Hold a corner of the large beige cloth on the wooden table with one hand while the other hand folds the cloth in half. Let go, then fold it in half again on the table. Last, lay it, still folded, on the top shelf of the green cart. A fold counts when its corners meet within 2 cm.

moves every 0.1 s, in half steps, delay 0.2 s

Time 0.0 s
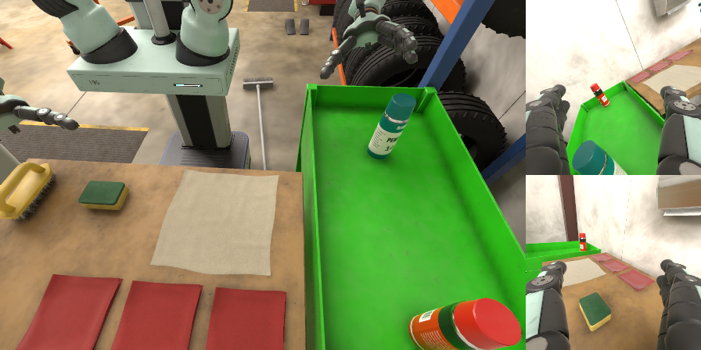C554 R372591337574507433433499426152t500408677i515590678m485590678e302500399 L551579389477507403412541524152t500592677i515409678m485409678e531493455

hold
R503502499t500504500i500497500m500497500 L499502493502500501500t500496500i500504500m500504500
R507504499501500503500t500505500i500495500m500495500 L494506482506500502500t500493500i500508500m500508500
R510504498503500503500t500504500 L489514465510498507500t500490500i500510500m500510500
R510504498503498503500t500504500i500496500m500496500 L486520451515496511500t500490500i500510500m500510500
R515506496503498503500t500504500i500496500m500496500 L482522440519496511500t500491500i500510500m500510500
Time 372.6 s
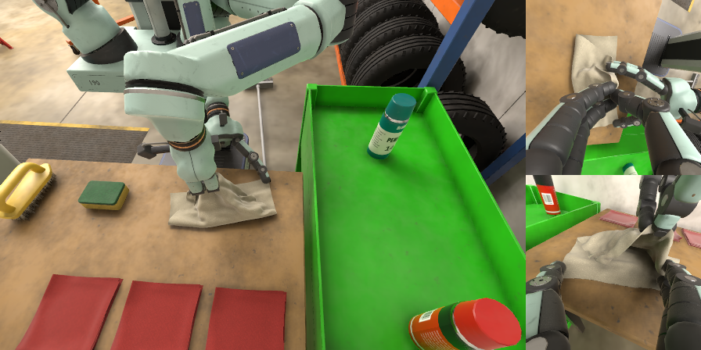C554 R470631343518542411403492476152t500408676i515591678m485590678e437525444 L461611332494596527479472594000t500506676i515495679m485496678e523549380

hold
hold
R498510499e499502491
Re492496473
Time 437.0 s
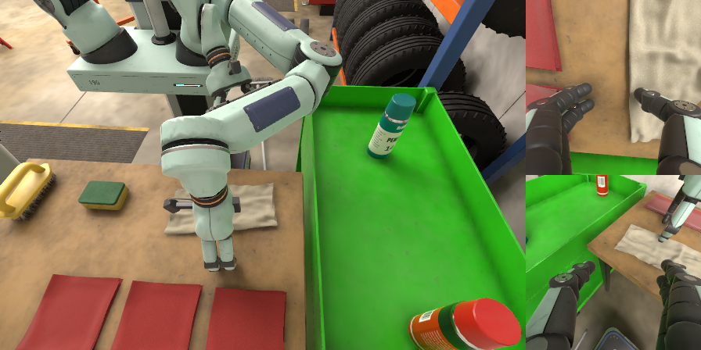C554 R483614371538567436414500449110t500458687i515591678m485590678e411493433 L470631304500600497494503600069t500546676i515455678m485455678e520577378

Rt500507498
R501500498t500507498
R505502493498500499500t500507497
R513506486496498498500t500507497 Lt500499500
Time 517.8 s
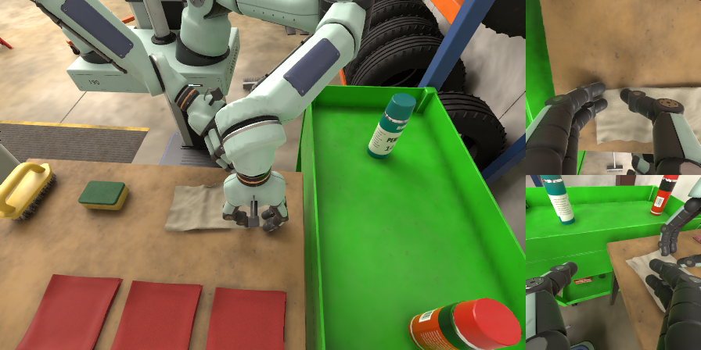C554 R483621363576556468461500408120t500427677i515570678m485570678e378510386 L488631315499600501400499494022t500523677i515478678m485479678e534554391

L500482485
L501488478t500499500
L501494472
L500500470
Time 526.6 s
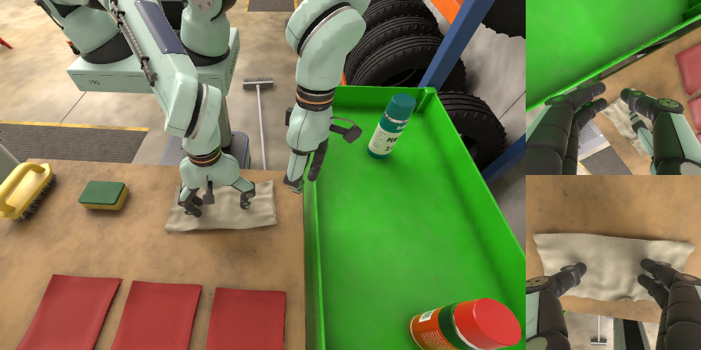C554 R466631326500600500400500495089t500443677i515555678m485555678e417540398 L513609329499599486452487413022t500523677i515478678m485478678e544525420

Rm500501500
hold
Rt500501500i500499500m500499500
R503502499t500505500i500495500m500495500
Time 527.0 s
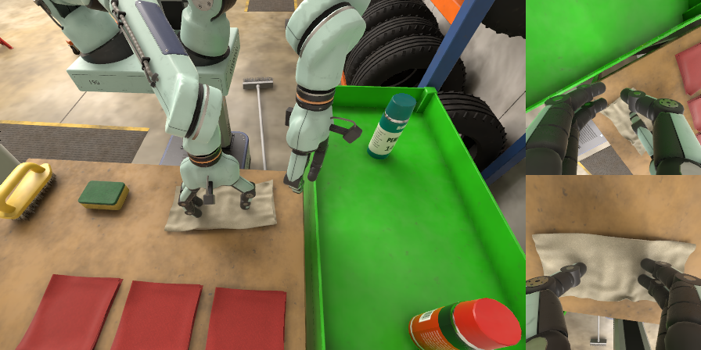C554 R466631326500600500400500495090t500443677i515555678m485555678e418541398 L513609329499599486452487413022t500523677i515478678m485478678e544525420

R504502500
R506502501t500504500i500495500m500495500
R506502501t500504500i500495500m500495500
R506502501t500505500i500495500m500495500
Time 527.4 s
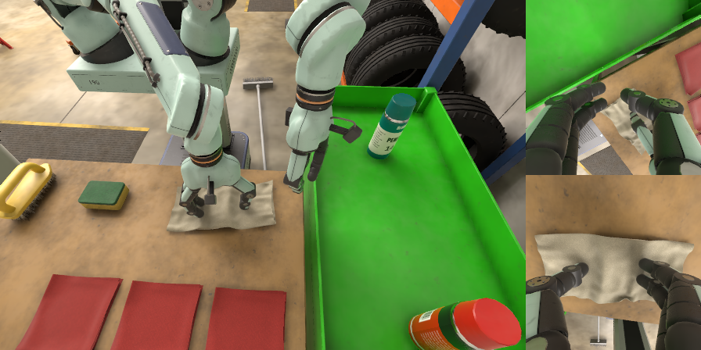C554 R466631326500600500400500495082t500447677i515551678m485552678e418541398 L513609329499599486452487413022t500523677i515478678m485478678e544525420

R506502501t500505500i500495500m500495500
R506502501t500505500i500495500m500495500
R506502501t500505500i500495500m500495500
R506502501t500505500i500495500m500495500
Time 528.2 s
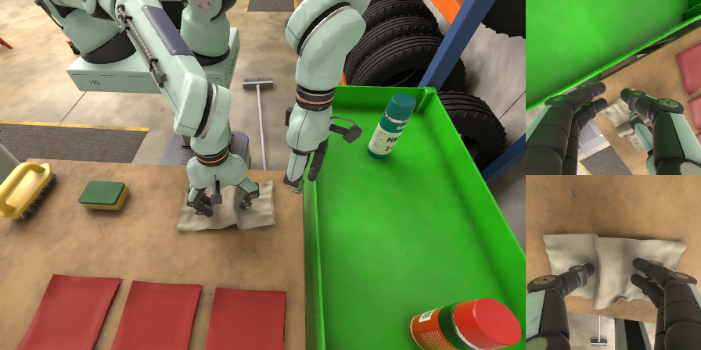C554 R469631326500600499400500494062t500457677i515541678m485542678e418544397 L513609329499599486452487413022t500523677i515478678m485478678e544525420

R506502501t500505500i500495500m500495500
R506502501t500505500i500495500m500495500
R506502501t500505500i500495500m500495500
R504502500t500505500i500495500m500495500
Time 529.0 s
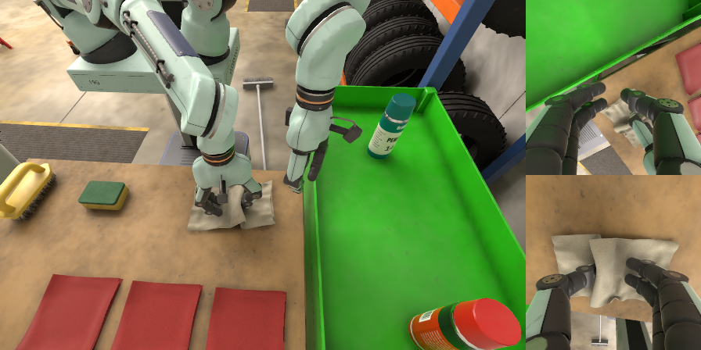C554 R472631326500600499400500494038t500469677i515529678m485530678e418548396 L513609329499599486452487413022t500523677i515478678m485478678e544525420

R506502501502500496500t500505500i500495500m500496500
R506502501500500496500t500505500i500496500m500496500
R506502501500500496500t500505500i500496500m500496500
R506502501t500505500i500496500m500496500
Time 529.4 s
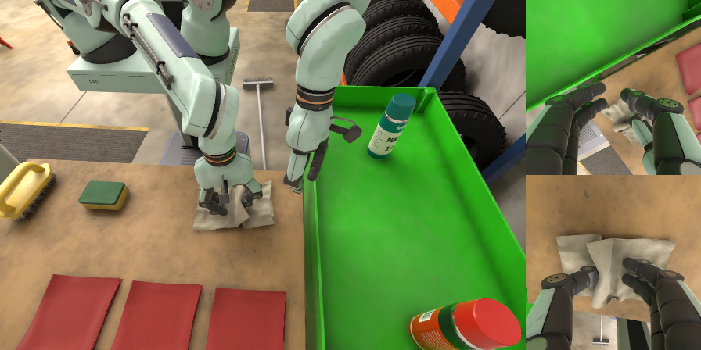C554 R473631327502600500400502494026t500476677i515523678m485525678e417550396 L513609329499599486452487413022t500523677i515478678m485478678e544525420

R507502499502500496500t500505500i500496501m500496501
R506502501t500505500i500496501m500497501
R506502501500500496500t500505500i500496500m500496500
R508502501t500505500i500495500m500495500
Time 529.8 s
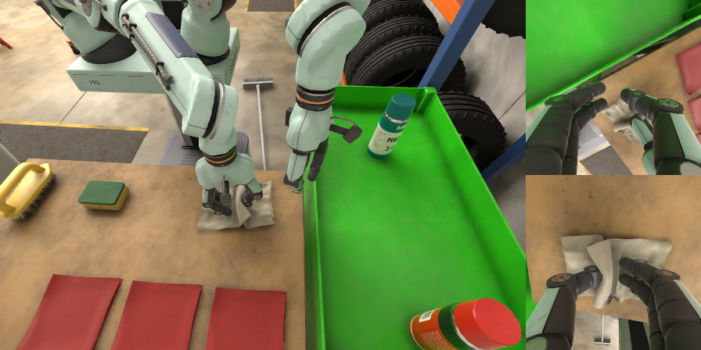C554 R475631326504600500400504494015t500482677i515518678m485520678e417550395 L513609329499599486452487413022t500523677i515478678m485478678e544525420

R506502501500500496500t500505500i500495500
R504502500t500505500i500495500m500496500
R504502502502500496500t500505500i500495500m500496500
Rt500505500i500495500m500496500
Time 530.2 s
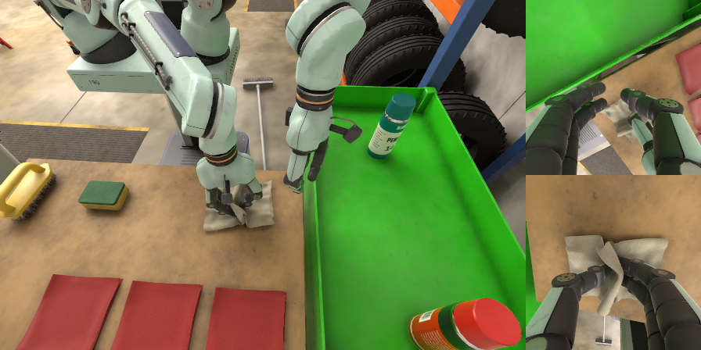C554 R476631327506600500400506494005t500487677i515513678m485516678e417548396 L513609329499599486452487413022t500523677i515478678m485478678e544525420

Rt500506499i500495500m500496500
Rt500506499i500495500m500496500
Rt500502499i500499499m500495500
R500504500i500499499m500495500
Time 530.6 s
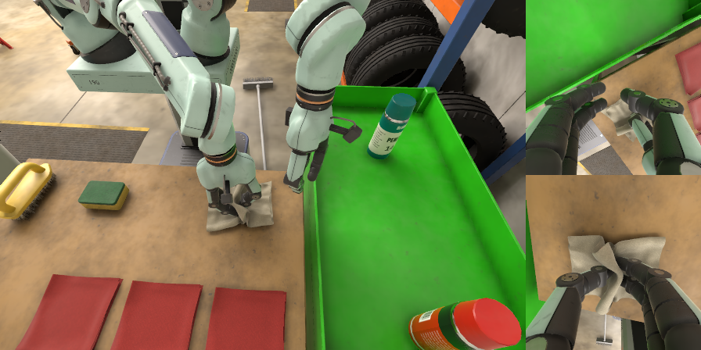C554 R476631327507600500400507494000t500491678i515510679m485512678e417548396 L513609329499599486452487413022t500523677i515478678m485478678e544525420

Rm500494499
Rm500494500
Rt500507497i500496498m500495498
Rt500518491i500487495m500488494
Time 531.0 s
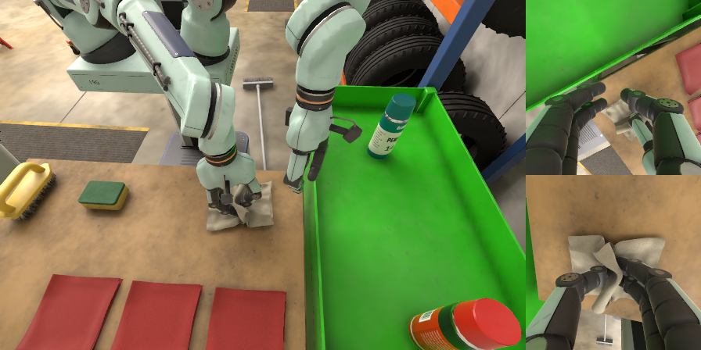C554 R476631327507600500400507494000t500490678i515510678m485509679e417548396 L513609329499599486452487413022t500523677i515478678m485478678e544525420

Rt500528484i500480490m500480489
Rt500530482i500478489m500477488
hold
Rm500478489
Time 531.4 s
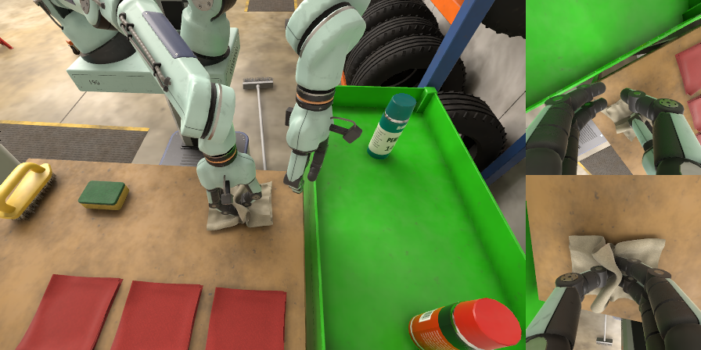C554 R476631327507600500400507494000t500491677i515508678m485508678e417548396 L513609329499599486452487413022t500523677i515478678m485478678e544525420

hold
hold
hold
hold
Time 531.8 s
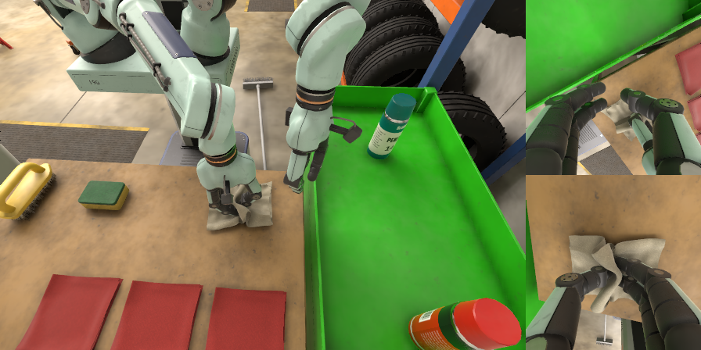C554 R476631327507600500400507494000t500491677i515508678m485508678e417548396 L513609329499599486452487413022t500523677i515478678m485478678e544525420

hold
hold
hold
hold
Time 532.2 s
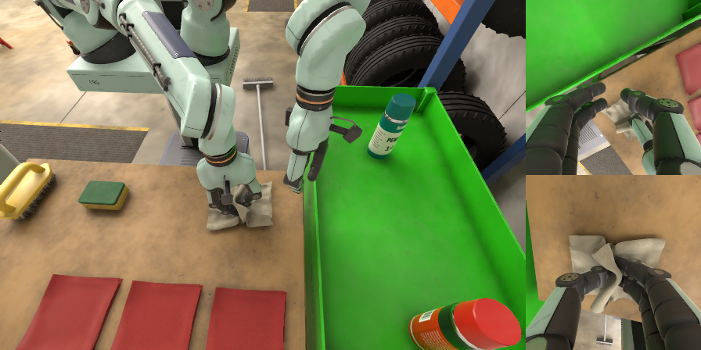C554 R476631327507600500400507494000t500491677i515508678m485508678e417548396 L513609329499599486452487413022t500523677i515478678m485478678e544525420

hold
hold
hold
hold
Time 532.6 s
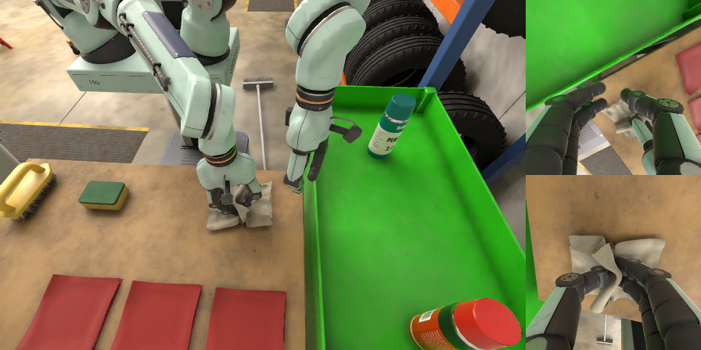C554 R476631327507600500400507494000t500491677i515508678m485508678e417548396 L513609329499599486452487413022t500523677i515478678m485478678e544525420

hold
hold
hold
hold
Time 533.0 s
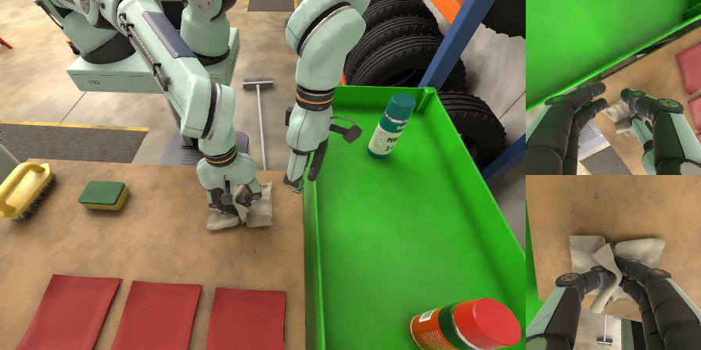C554 R476631327507600500400507494000t500491677i515508678m485508678e417548396 L513609329499599486452487413022t500523677i515478678m485478678e544525420

hold
hold
hold
hold
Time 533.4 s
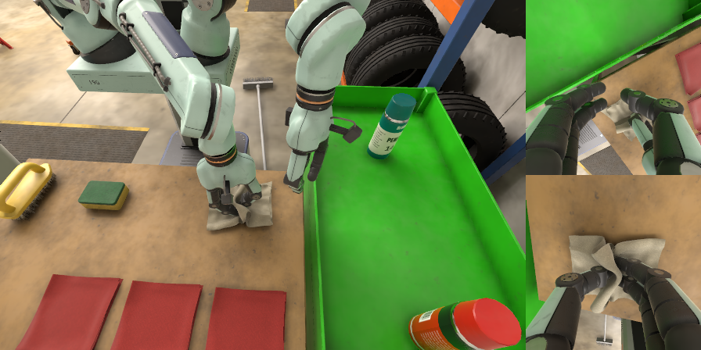C554 R476631327507600500400507494000t500491677i515508678m485508678e417548396 L513609329499599486452487413022t500523677i515478678m485478678e544525420

hold
hold
hold
hold
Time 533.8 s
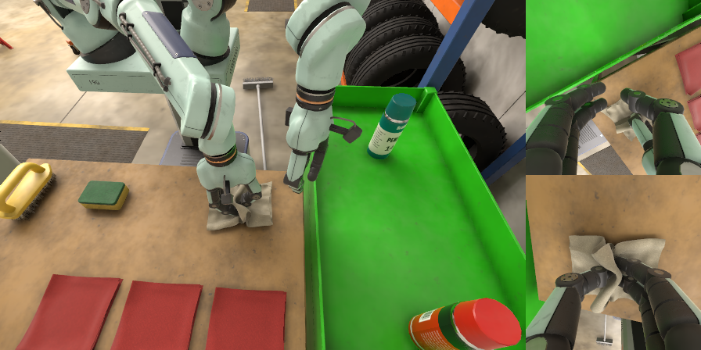C554 R476631327507600500400507494000t500491677i515508678m485508678e417548396 L513609329499599486452487413022t500523677i515478678m485478678e544525420

hold
R500494500
R500484500499500497500
R498468499
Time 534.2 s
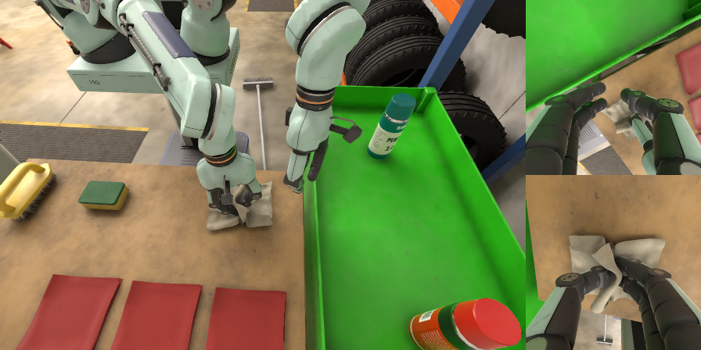C554 R476631327507600500400507494000t500491677i515508678m485508678e417548396 L513609329499599486452487413022t500523677i515478678m485478678e544525420

R497452501500500496500
R496446500500500496500
R496444500502502496500
R496442500502500494500
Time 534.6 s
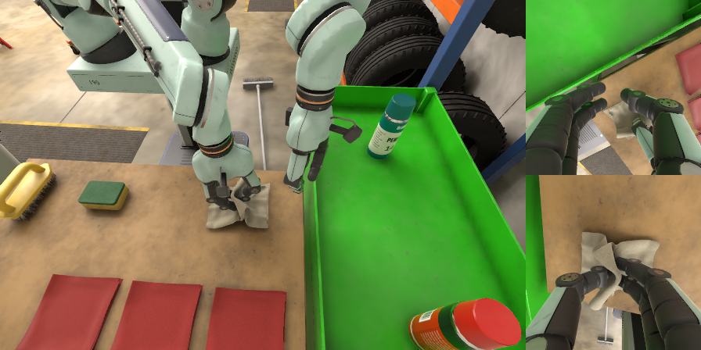C554 R476624327510599500401510494000t500491677i515508678m485508678e417542397 L513609329499599486452487413022t500523677i515478678m485478678e544525420

R496440500501500494500
R493438501501500494500
R493440501501500494500
R494454499
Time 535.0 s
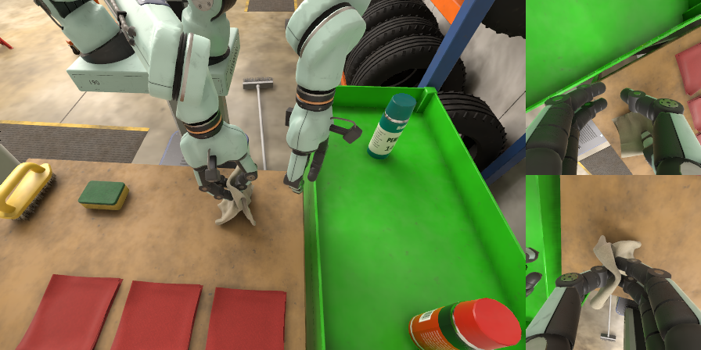C554 R475612326514599500401514495000t500491677i515508678m485508678e415533398 L513609329499599486452487413022t500523677i515478678m485478678e544525420

R496470500501500498500
hold
R500496500
hold
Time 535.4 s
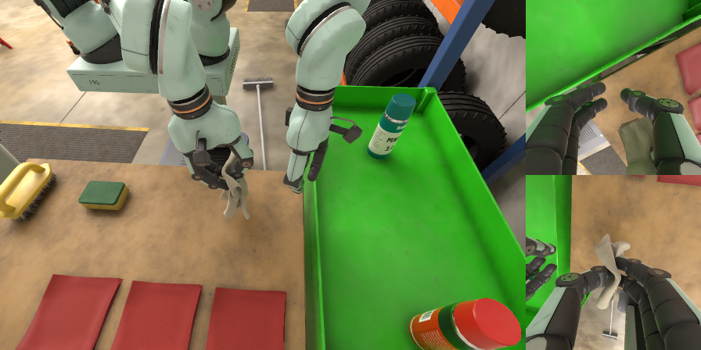C554 R474603327517599501402517495000t500491677i515508678m485508678e412526399 L513609329499599486452487413022t500523677i515478678m485478678e544525420

hold
hold
hold
hold
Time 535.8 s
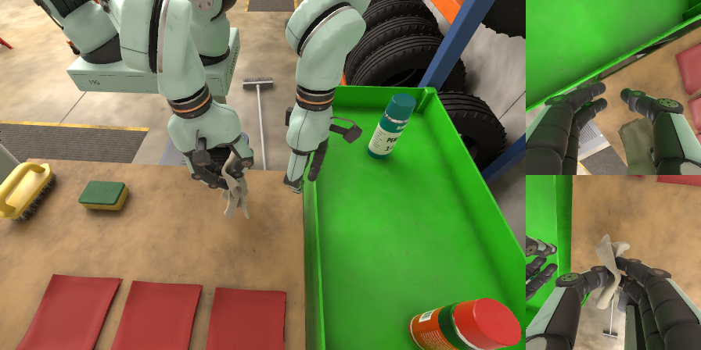C554 R474603327517599501402517495000t500491677i515508678m485508678e412526399 L513609329499599486452487413022t500523677i515478678m485478678e544525420

hold
hold
hold
hold
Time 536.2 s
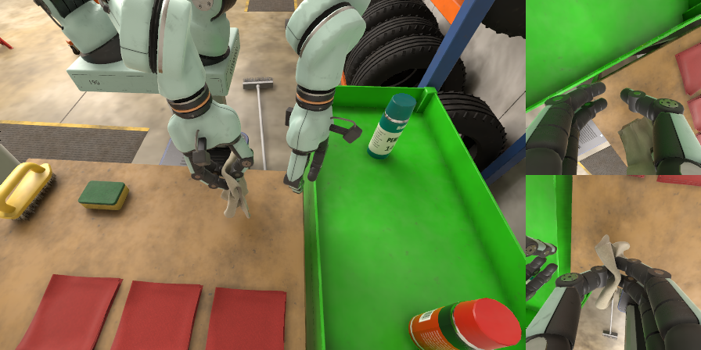C554 R474603327517599501402517495000t500491677i515508678m485508678e412526399 L513609329499599486452487413022t500523677i515478678m485478678e544525420

hold
hold
hold
hold
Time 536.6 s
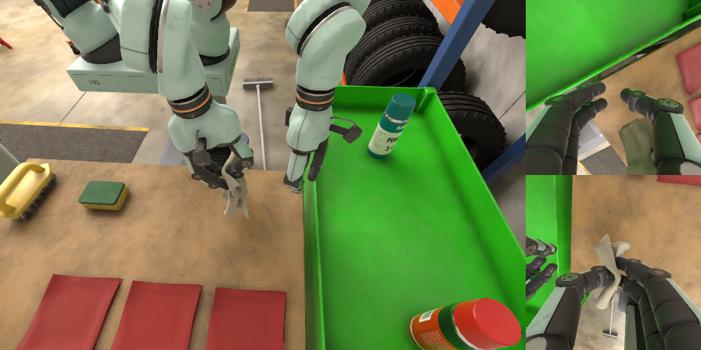C554 R474603327517599501402517495000t500491677i515508678m485508678e412526399 L513609329499599486452487413022t500523677i515478678m485478678e544525420

hold
hold
hold
hold
